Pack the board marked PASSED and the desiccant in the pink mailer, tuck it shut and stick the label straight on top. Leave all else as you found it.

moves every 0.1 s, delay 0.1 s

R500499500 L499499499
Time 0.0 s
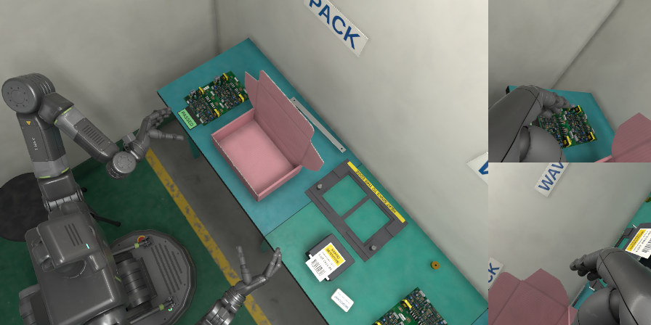C570 R512763276506486599600494493096t515488623i521606624m504606625r487607622l472604602e442828196 L444745375586535537542490410096t515512623i521394624m504394625r487393622l472396602e357697373

R499497499 L499497499
R498491499e500491496 L499491499e498488494
R498483499e500482493 L498484499500500499500e497478490
R498478498501500499500e499475493 L497478498e497472489
R499476498e500474494 L498475499e497471490
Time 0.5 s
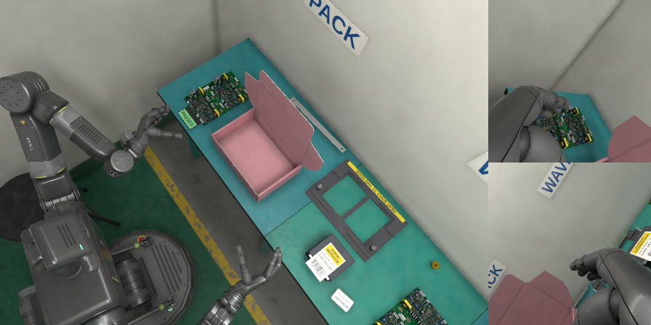C570 R512758276506485599600494493096t515488623i521606624m504606625r487607622l472604602e443825195 L444740375587534537542489410096t515512623i521394624m504394625r487393622l472396602e355692371

R499473499e502473497 L499473499e496471490
R500475500e501474498 L500476500500500500500e497473492
R500478501e499475497 L500478500e499474493
R500480500e498476497 L500479500e500475494
R500482499e497477497 L500481500e501477496
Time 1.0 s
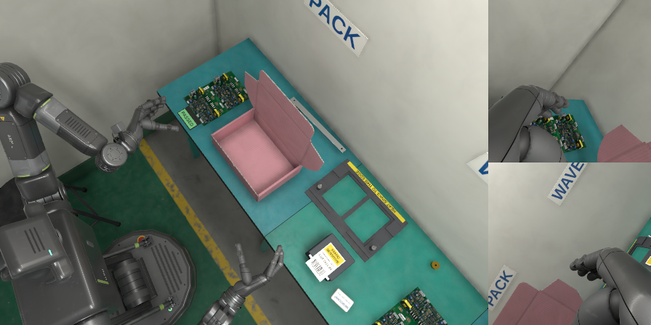C570 R512744276506485599600494493096t515488623i521606624m504606625r487607622l472604602e443810193 L444727374587534537542489410096t515512623i521394624m504394625r487393622l472396602e353677366

R500481500e498477497 L500481500e501477496
R500480500e499476497 L500480500e500477495
R500480500e499477497 L500479500e500477496
R500481500e499477498 L500481500e501478496
R501481500e499477498 L500481500e501478496
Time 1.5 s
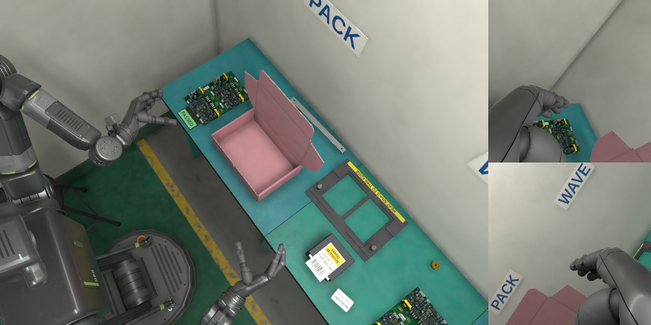C570 R512734276506485599600494493096t515488623i521606624m504606625r487607622l472604602e441797191 L444716374587534537542489410096t515512623i521394624m504394625r487393622l472396602e353664363

R501482500e499478498 L501481500500500501500e501478497
R500480500e499477498 L501480500e501478497
R500481500499500500500e499477498 L501481500e501478497
R500483500e499477497 L500482501e502478497
R501487501500500501500e497478495 L500486501e504480499
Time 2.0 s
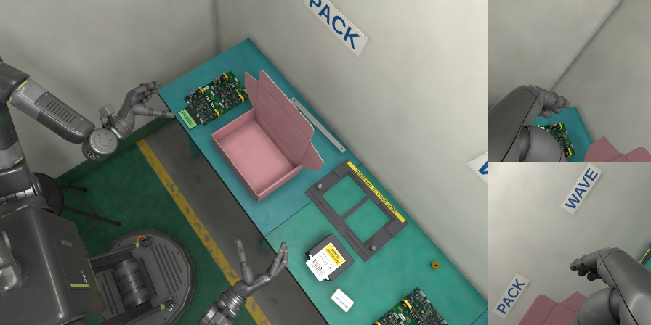C570 R512724276506485599600494493096t515488623i521606624m504606625r487607622l472604602e441785190 L444706374586534537542490410096t515512623i521394624m504394625r487393622l472396602e354652361

R501492500e497485496 L500492500e504486500
Re499495498 L501498500
hold
hold
hold
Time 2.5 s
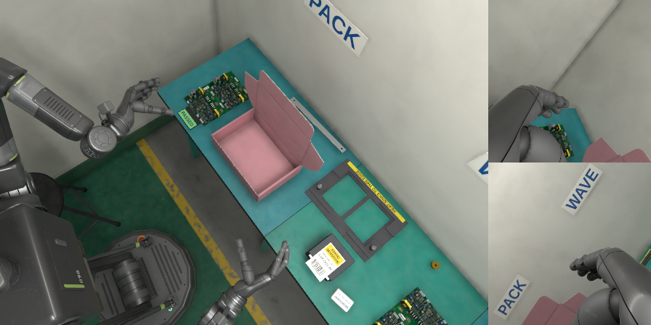C570 R512722276506485599600495493096t515488623i521606624m504606625r487607622l472604602e440779188 L444703375586534537542490410096t515512623i521394624m504394625r487393622l472396602e355646361

hold
B502501500
B511505501
B525511501
B539516502
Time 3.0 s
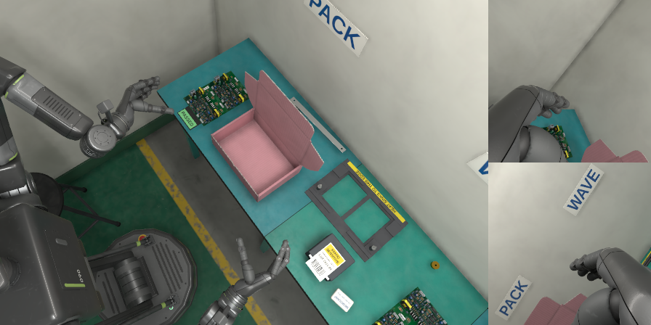C570 R513720277506485599600494493096t515488623i521606624m504606625r487607622l472604602e441779190 L445702376587534537543490410096t515512623i521394624m504394625r487393622l472396602e356646363

B547520502
B550521503
B548520503
B540517502
R495497495 B528512501
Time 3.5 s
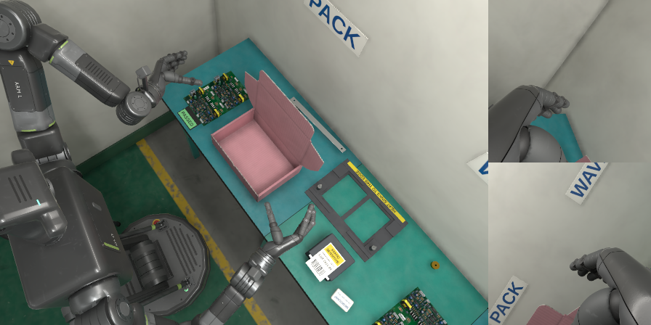C570 R533722303505486599600495494096t515488623i521606624m504606625r487607622l472604602e459779211 L464704401586535538543490411096t515512623i521394624m504394625r487393622l472396602e372646383

B513506501
hold
hold
hold
hold
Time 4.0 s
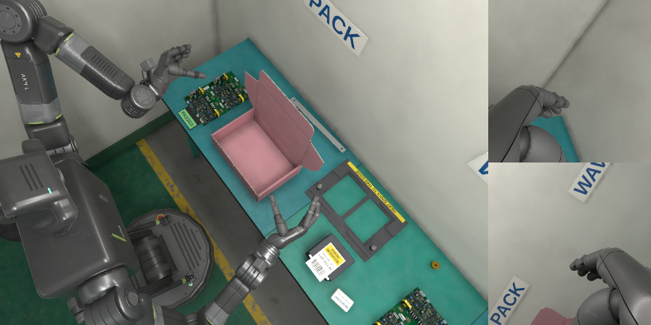C570 R534721305505485599600494494096t515488623i521606624m504606625r487607622l472604602e464779217 L465702403586534538543490410096t515512623i521394624m504394625r487393622l472396602e376646389

hold
hold
hold
hold
hold
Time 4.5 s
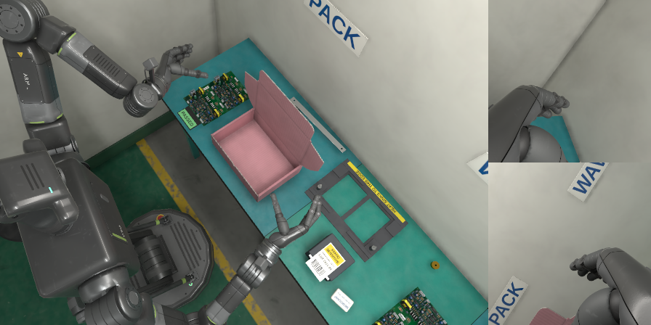C570 R535721306505485599600495494096t515488623i521606624m504606625r487607622l472604602e464779218 L466703404586534538544490411096t515512623i521394624m504394625r487393622l472396602e377646389

L499500500499500500500
L499503502497499500500
L497507504493498499500e495502503
L494511505488497498500e490504504
L491515506484496498500e485506507
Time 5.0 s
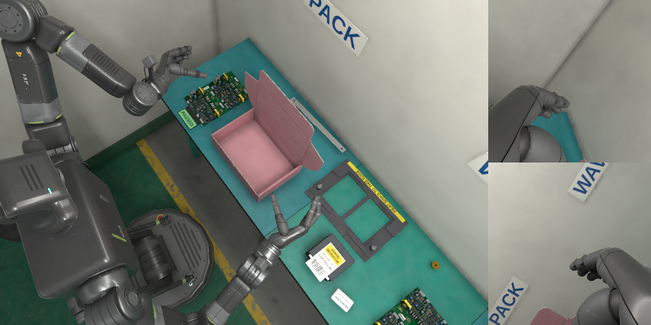C570 R535721306505485599600495494096t515488623i521606624m504606625r487607622l472604602e464779218 L465706405585537537545482413096t515512623i521394624m504394625r487393622l472396602e376647390

L490519505479496497500e482508509
L490522503474495495500e479511510
L491524500470494492500e477514511
L493524496466493490500e475517513
R500499500 L496520491463492487500e473520513
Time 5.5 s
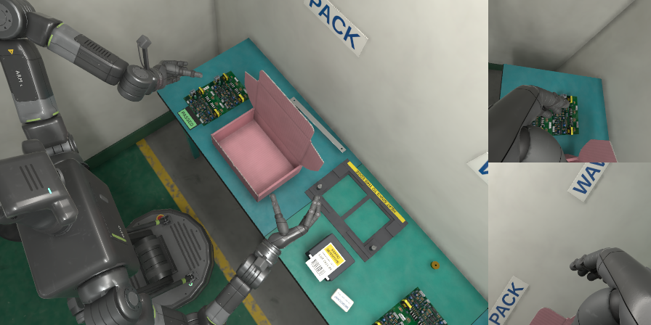C570 R535721306505485599600495494096t515488623i521606624m504606625r487607622l472604602e464779218 L460718406586543526549441436096t515512623i521394624m504394625r487393622l472396602e366652395

L501516486459492483500e472524514
L506509482455491480500e471528514
L510498482453490476500e472533514
L514487485452488473500e472538514
L517476492450486470500e475541513
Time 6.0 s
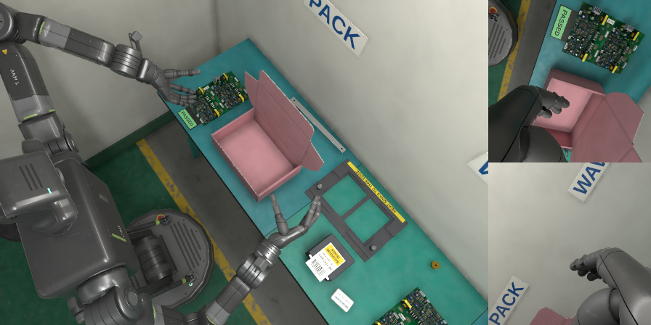C570 R535721306505485599600494494096t515488623i521606624m504606625r487607622l472604602e464779218 L463721397596524513522403512096t515512623i521394624m504394625r487393622l472396602e351666403

L517468502449484469500e478544512
L515463515449483468500e482546511
L511463528448480468500e486549510
L506469542447478469500e490552509
L501479551448476471500e496554508
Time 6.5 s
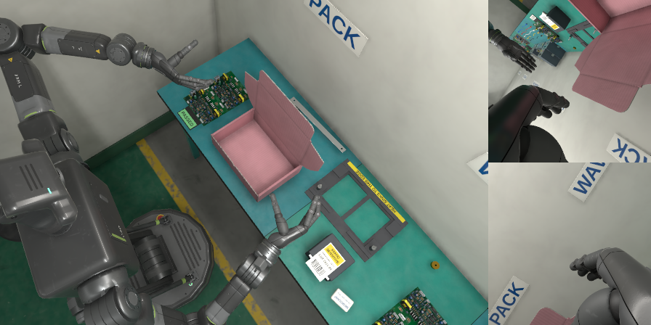C570 R535721306505485599600494494096t515488623i521606624m504606625r487607622l472604602e464779218 L470702406591492541459463584096t515512623i521394624m504394625r487393622l472396602e341689409

L497494559447474475500e500553506
L494511559448475479500
L494527554451476483500
L495542545452477487500
L497555534453479492500e513545499
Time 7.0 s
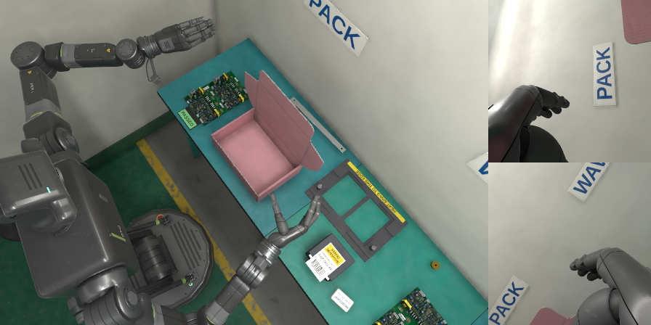C570 R535721306505485599600494494096t515488623i521606624m504606625r487607622l472604602e464779217 L467709438562522575429557542096t515512623i521394624m504394625r487393622l472396602e341716412

L499560520456482496500e517540498
L502563507459485500500e518536497
L504562495462487503500e519530497
L506558486466490504500
L506550480471493505500
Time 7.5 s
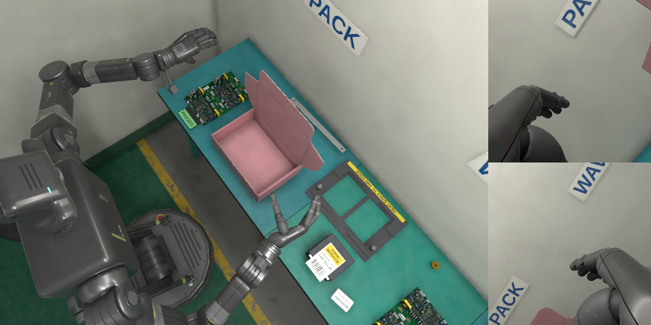C570 R535721306505485599600494494096t515488623i521606624m504606625r487607622l472604602e464779218 L467744443542574552428562469096t515512623i521394624m504394625r487393622l472396602e350736410

L505544477474495506500
L505535476479496506500
L504526478483498506500
L503518482488499505500
L502511488493499503500
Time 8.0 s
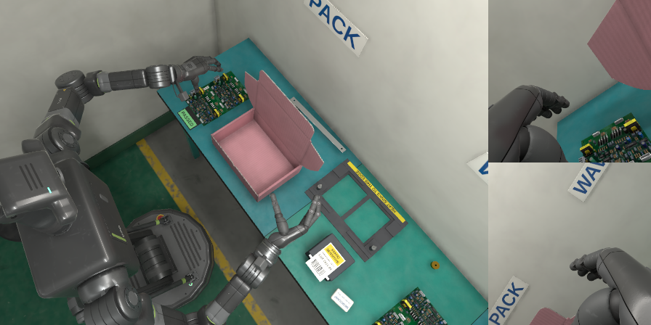C570 R535721306505485599600495494096t515488623i521606624m504606625r487607622l472604602e464779218 L469766431529594519426535443096t515512623i521394624m504394625r487393622l472396602e359746409

L501505494496500501500
L500501498
L499499499500500500500
hold
hold
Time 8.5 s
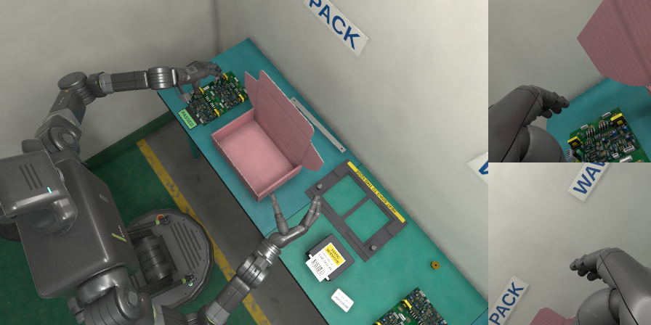C570 R535721306505485599600495494096t515488623i521606624m504606625r487607622l472604602e464779218 L469768428528595515426531441096t515512623i521394624m504394625r487393622l472396602e360747408

hold
hold
hold
L500498499
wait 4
R500498499502499501500
R500496498505498504500
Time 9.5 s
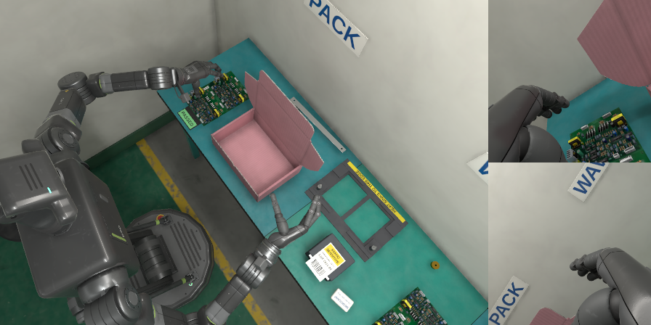C570 R535721306505485599600495494096t515488623i521606624m504606625r487607622l472604602e464779218 L469768428528595515426531441096t515512623i521394624m504394625r487393622l472396602e360747408

R500494497509497507500e501500498
R501492495512495509500
R502489493516493512500
R503486491520492515500e501498497
R504485488524490518500e501497494
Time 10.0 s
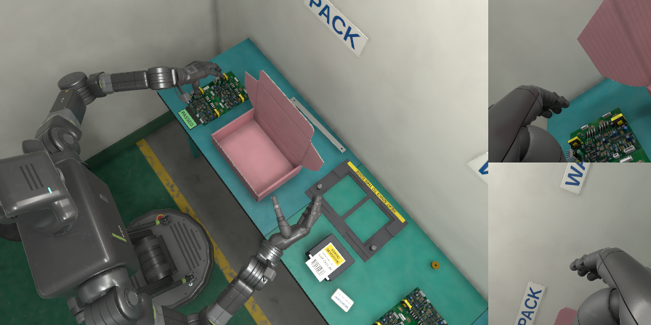C570 R535716304500463593599512504096t515488623i521606624m504606625r487607622l472604602e464779217 L469768428528595515426531441096t515512623i521394624m504394625r487393622l472396602e360747408

R506484484527489521500e501497493
R510483479530488524500e501497494
R514484475533487526500e502497494
R518486471536486529500e502497493
R523489467539485531500e502496493
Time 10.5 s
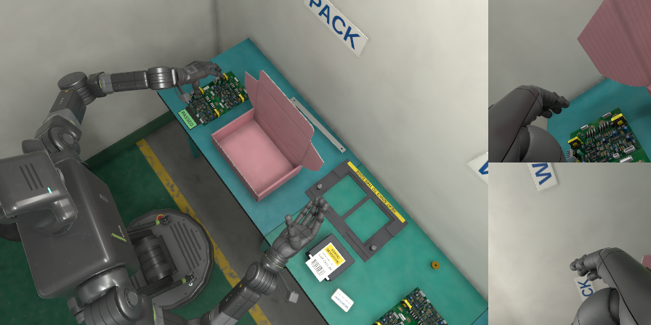C570 R541706292509420559582540541096t515488623i521606624m504606625r487607622l472604602e465777213 L469768428528595515426531441096t515512623i521394624m504394625r487393622l472396602e360747408

R527492462542484532500e502495492
R531498459544483533500e502496492
R533504456546484534500e502496492
R536511455549484534500e501495492
R537519455552484535500e502494492
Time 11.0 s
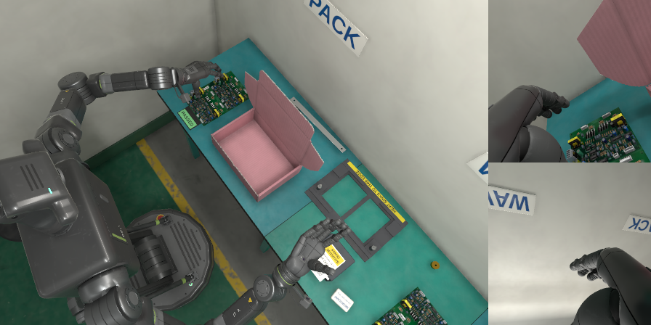C570 R558704269553415496541522589096t515488623i521606624m504606625r487607622l472604602e466775209 L469768428528595515426531441096t515512623i521394624m504394625r487393622l472396602e360747408

R538526453558484536500e502495491
R535533457557487534500e502494491
R530537463554490531500e502494491
R526540466555492529500e502494491 L500499500
R521543470555495528500e502494491
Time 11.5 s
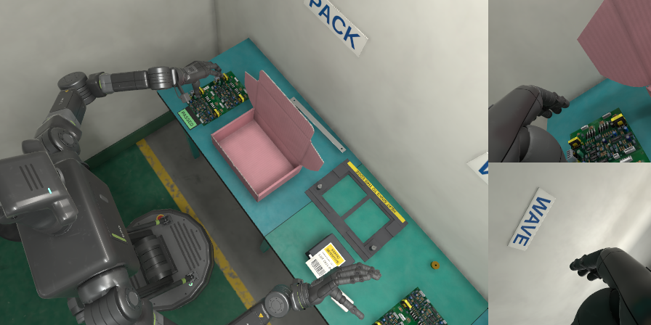C570 R578724244592491461528445578096t515488623i521606624m504606625r487607622l472604602e467772204 L469768428528595515426531441096t515512623i521394624m504394625r487393622l472396602e360747408

R517543475554498527500e502494492
R512543480552500525500e502494493
R507541483550503524500e502494492
R503539486547505523500e502494493
R500535490543507521500e502495494
